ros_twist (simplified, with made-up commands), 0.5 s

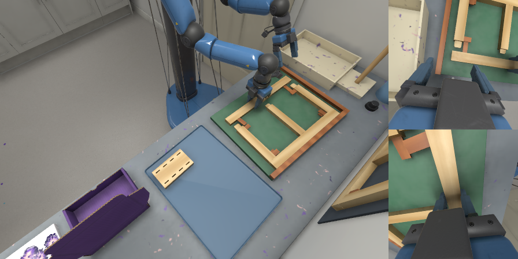R 528 -38 39, 0 -1 -100, -100 -1 0, 36. L 479 205 120, 56 0 -83, 0 -100 0, 94. Base. Camera 837 -570 776, -42 27 -86, 60 80 -4

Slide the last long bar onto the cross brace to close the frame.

right_twist: {linear: {x: 0.026, y: 0.000, z: 0.000}, angular: {x: 0.00, y: 0.00, z: 0.00}}
right_gripper: {position: 0.025}
left_twist: {linear: {x: 0.000, y: 0.000, z: 0.000}, angular: {x: 0.00, y: 0.00, z: 0.00}}
left_gripper: {position: 0.094}
cmd_vel: {linear: {x: 0.000, y: 0.000}, angular: {z: 0.000}}
